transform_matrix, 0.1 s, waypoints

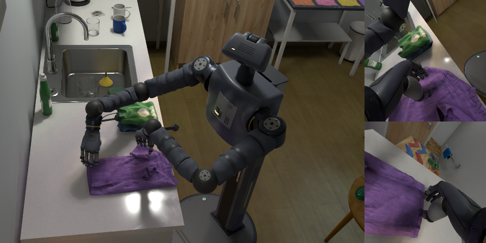R 632 -173 73, 6 8 -100, 52 85 10, 29, tips 15 26 124, 21 69 125, 4 70 125, -12 70 121, -28 73 109. L 392 -138 73, 3 9 -100, 31 95 9, 35, tips 15 -22 124, 21 -72 125, 4 -72 125, -13 -72 122, -28 -74 110. Base. Camera 1119 978 1434, -47 -58 -66, -83 54 11
right matrix: -0.855 0.516 0.055 0.632 0.519 0.851 0.079 -0.173 -0.006 0.096 -0.995 0.073; gripper: 0.029; thumb: 0.015 0.026 0.124; index: 0.021 0.069 0.125; middle: 0.004 0.070 0.125; ring: -0.012 0.070 0.121; little: -0.028 0.073 0.109
left matrix: -0.951 0.307 0.027 0.392 0.308 0.947 0.088 -0.138 0.002 0.092 -0.996 0.073; gripper: 0.035; thumb: 0.015 -0.022 0.124; index: 0.021 -0.072 0.125; middle: 0.004 -0.072 0.125; ring: -0.013 -0.072 0.122; little: -0.028 -0.074 0.110
base: 0.000 0.000 0.000

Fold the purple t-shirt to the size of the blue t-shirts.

right matrix: -0.855 0.517 0.048 0.631 0.519 0.852 0.070 -0.174 -0.004 0.085 -0.996 0.076; gripper: 0.031; thumb: 0.015 0.024 0.124; index: 0.021 0.070 0.126; middle: 0.004 0.070 0.124; ring: -0.013 0.070 0.121; little: -0.028 0.072 0.109
left matrix: -0.952 0.306 0.029 0.392 0.307 0.948 0.086 -0.138 -0.001 0.090 -0.996 0.078; little: -0.027 -0.074 0.110
